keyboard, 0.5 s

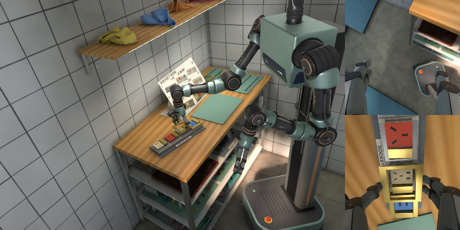R -86 938 1259, 0 100 0, -63 0 78, 80, tips 0 -50 145, 12 47 147, -12 47 147. L 168 843 832, -29 96 -4, 22 11 97, 126, tips 0 75 145, 12 -74 147, -12 -74 147. Base. Camera 1011, -9 56 82, 99 15 0

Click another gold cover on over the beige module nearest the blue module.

R> f15 q1 x15
